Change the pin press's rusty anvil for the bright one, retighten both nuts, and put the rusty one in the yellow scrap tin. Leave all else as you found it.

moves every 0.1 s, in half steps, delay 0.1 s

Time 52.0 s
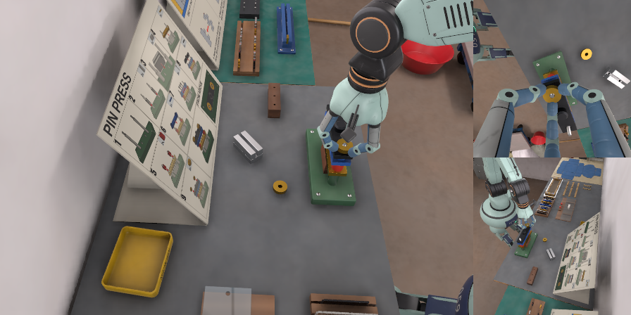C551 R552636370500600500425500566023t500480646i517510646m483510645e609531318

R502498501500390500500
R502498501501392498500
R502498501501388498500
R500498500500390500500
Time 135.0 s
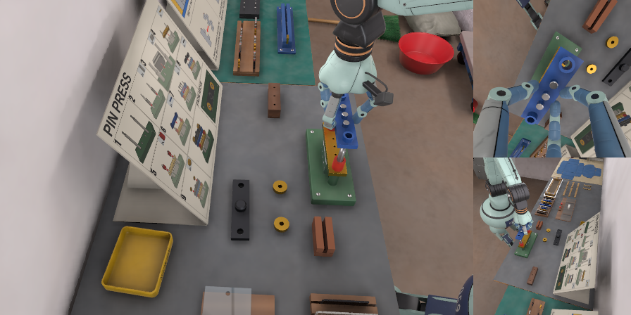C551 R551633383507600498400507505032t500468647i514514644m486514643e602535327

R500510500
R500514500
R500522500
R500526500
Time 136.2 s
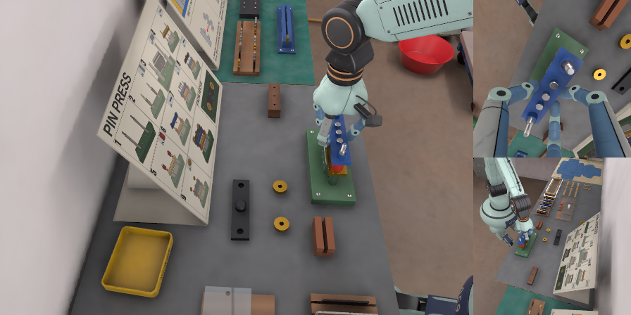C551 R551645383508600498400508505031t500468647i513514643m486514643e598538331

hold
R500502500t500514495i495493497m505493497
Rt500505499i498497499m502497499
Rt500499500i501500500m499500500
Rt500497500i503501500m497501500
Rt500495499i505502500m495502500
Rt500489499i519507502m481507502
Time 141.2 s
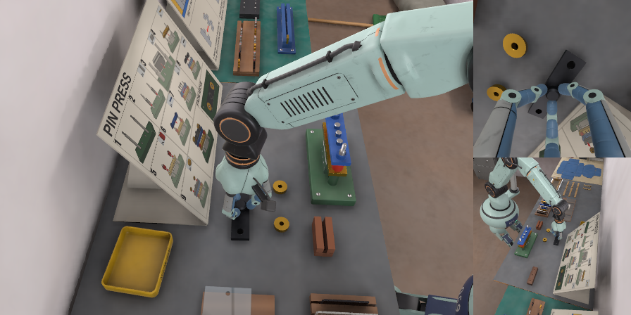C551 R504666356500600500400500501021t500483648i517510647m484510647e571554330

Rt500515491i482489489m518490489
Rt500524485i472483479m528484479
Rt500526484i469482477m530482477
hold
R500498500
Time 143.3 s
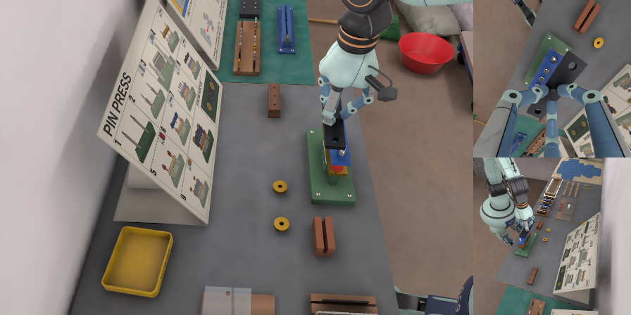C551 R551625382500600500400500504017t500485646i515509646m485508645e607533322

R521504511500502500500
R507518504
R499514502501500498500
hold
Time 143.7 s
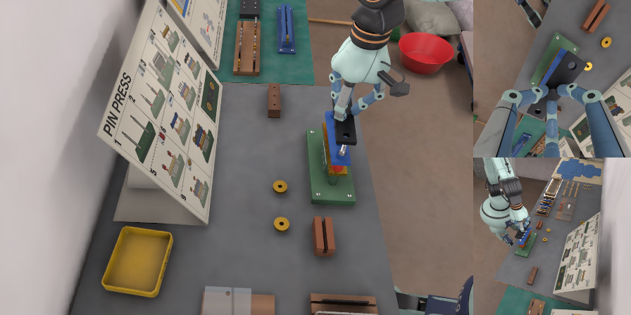C551 R553627384500600500400500505017t500485646i515509646m485508645e607533323

R500498500
hold
hold
hold
R501504498498496499500
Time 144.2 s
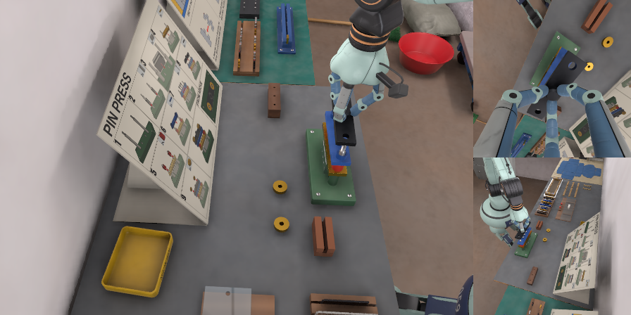C551 R553627384500600500400500505017t500485646i515509646m485508645e607533323

R501512498496492498500
R500520500
R500526500500496500500i471480477m530484478
R500526500500498500500
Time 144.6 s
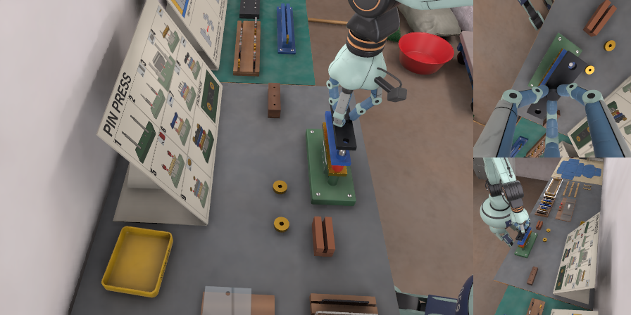C551 R553632383501600498400501500017t500485646i515509646m486508645e605534325

R501524498
R500522500
R500516500
R500508500
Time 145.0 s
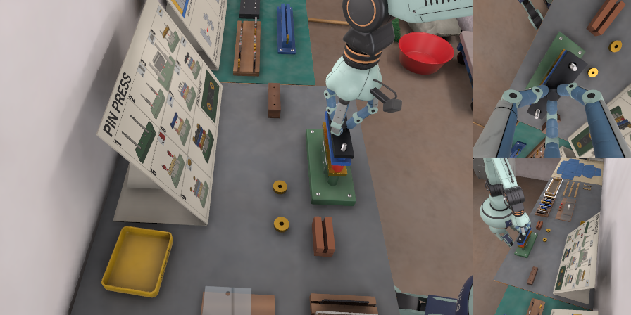C551 R553637383502600498400502500017t500485646i515509646m486508645e603534326

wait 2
R501504498t500513493i484489490m516491491
Rt500500501i499500500m501500500
Rt500498500i502501500m498501500
Rt500496500i503502500m497502500
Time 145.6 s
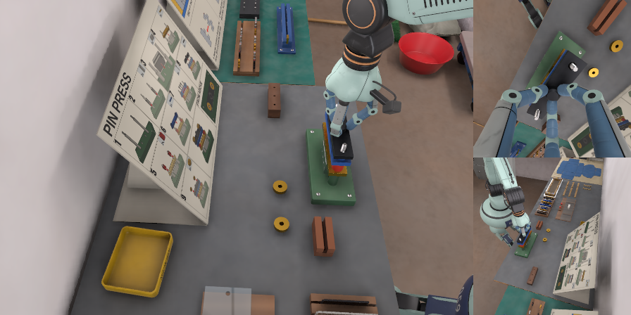C551 R553637383501600499400501500020t500483647i516510646m484509646e604534326

Rt500491499i507504500m493504500
Rt500490500i509504501m491505501
Rt500494500i510504501m490506501
Ri509504501m491505502
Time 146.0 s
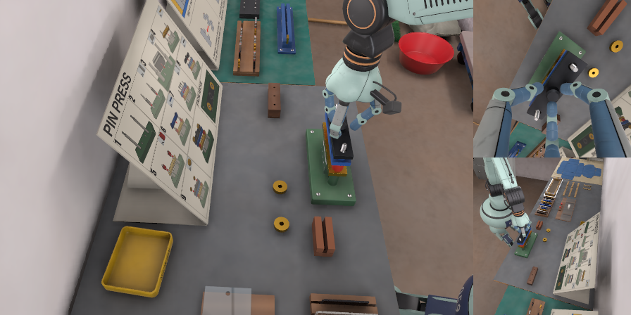C551 R553637383501600498400501500036t500473646i522513646m478512645e604534326

Ri507503501m493504502
hold
Rm495503502
Ri502501501
Ri501501501
R500494500i500500502m495503503
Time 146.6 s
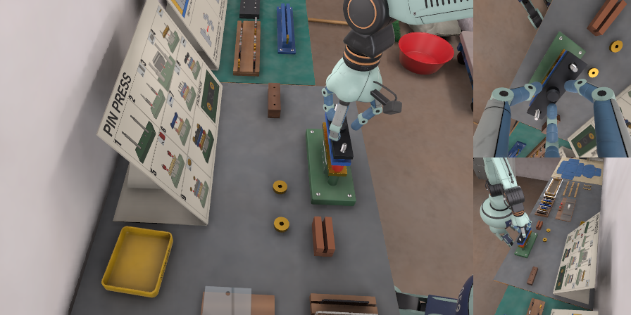C551 R553637383501600499400501500041t500473646i527515646m476514646e604534326

R500474500
R500446500500498500500i496498500m501500500
R500420500500496500500m505497499
R501414498500488500500
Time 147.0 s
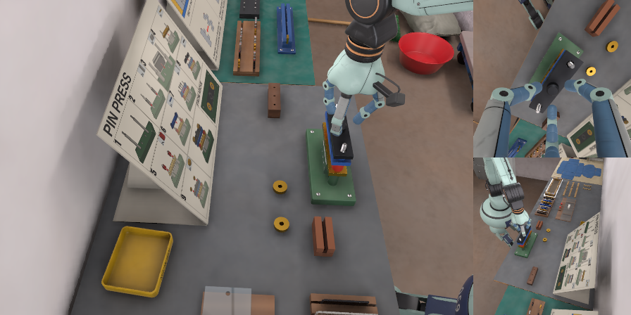C551 R553629383501600499400501499043t500473646i526515648m472516648e607533323

R498422499500478500500t500499500m503498499
R490454488498470499500
R478490473498460499500
R466522457500448500500
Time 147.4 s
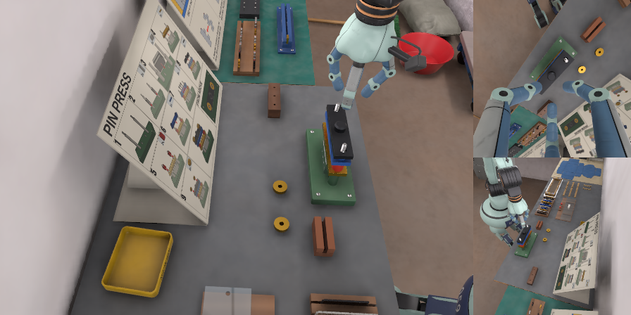C551 R552615381501600498402501481039t500472646i524514647m476514647e609532320

R457552445499438502500
R452570438499428502500
R448578436501420503500
R448582436501418503500t500499500m499501500
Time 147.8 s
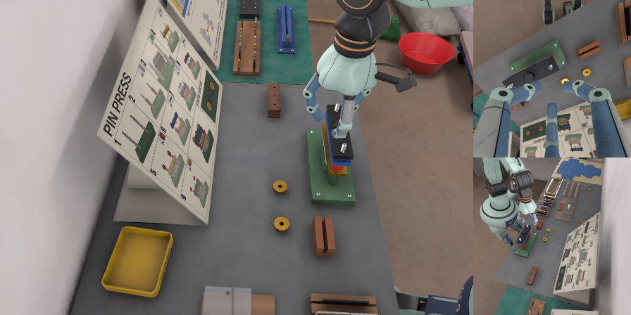C551 R542627369502600499424501436039t500472646i524514647m476514647e605533321

R452582438499424502500
R453586439499430502500
R454586441500442504500
R459580449500452504500i501501499
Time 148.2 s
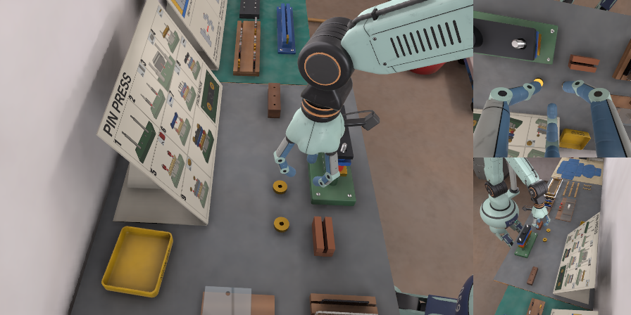C551 R532646355501600500470500405041t500471646i524514647m475514647e595537323

R465572456499462502500
R474560468499474502500
R484548480501484503500
R492532489501492503500
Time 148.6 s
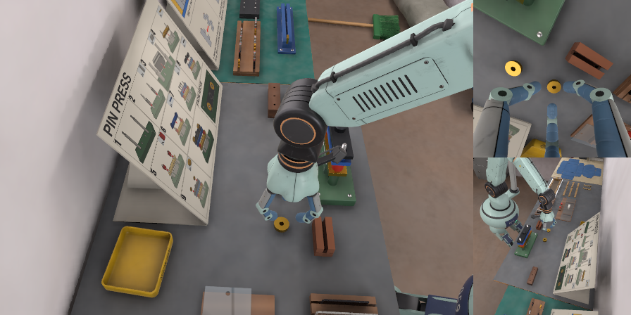C551 R525661347500600500495500400041t500471646i525515646m475514647e586542324

hold
hold
R502500501500500500500
hold
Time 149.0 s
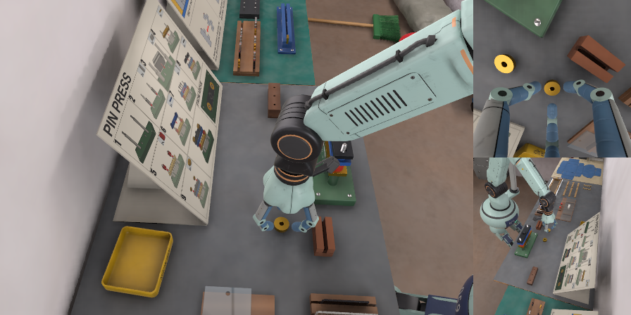C551 R524663346500600500498500400042t500471646i525515646m475514647e585542324

R500506500
R503514499
R503520499
R500522500
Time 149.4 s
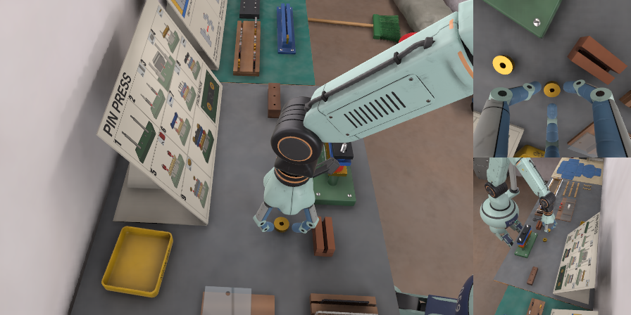C551 R525666346500600500498500400042t500471646i525515646m475514647e584543325

R500516500
R500506500
hold
Rt500505500i496497500m505497500
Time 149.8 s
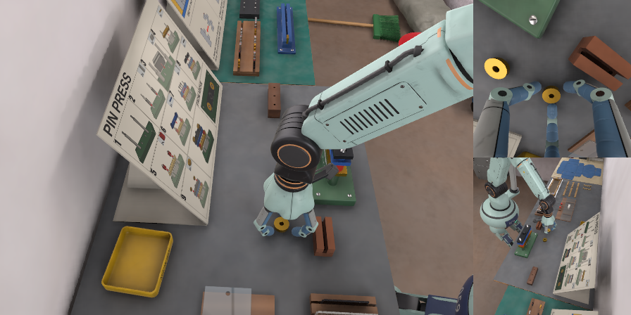C551 R525668346500600500498500400042t500471646i525515646m475514647e583544325

Rt500511500i491494500m509495500
Rt500505500i495497500m504498500
Rt500504498i494497498m506496497
Rt500508496i490494495m512493494
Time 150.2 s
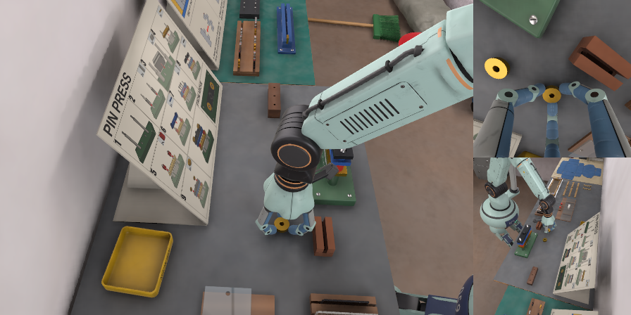C551 R525668346500600500498500400027t500478646i519511646m481511646e583544325

Rt500507497i491495496m510494495
Rt500508497i491495496m510494495
Rt500508497i490495496m511493495
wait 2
R503480504499498497500i490495495
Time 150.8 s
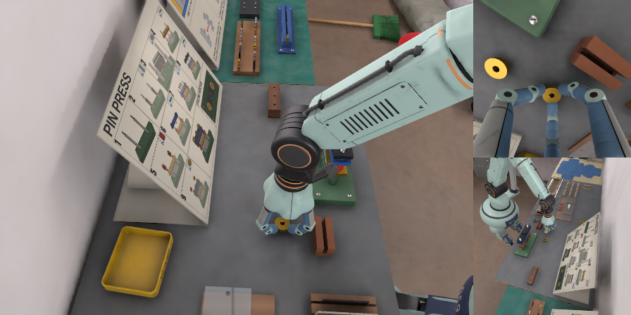C551 R525668346500600500498500400024t500479645i517509645m483510646e583544325

R510454510499496497500
R526430523500490500500
R545414535500484500500
R555408545500478500500t500509496i490494495m511492494
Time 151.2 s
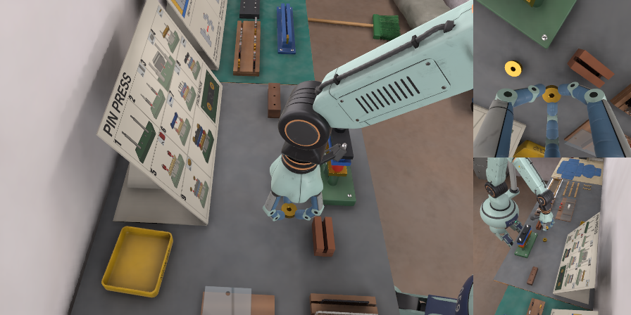C551 R530654351500600500505500400024t500479645i517509645m483510646e593538323

R561406551500470500500t500511496i488493494m513491493
R564406555501462498500t500512495i486492493m515491492
R563412552501458498500t500513494i485492492m516490491
R561420551501456498500
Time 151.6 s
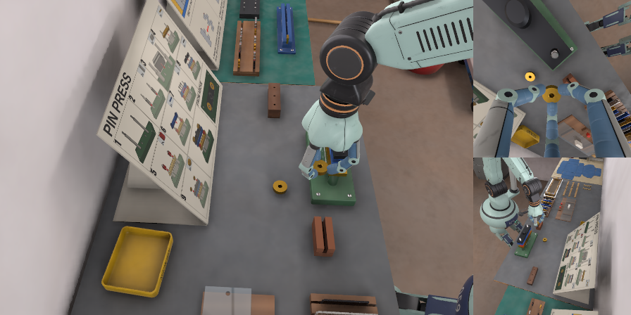C551 R543634362500600500531500405023t500480646i517509645m483510645e608532318

R554434547501460498500
R537468533501470498500
R523496521501476498500
R510522510501484498500t500510496i488493494m513492493
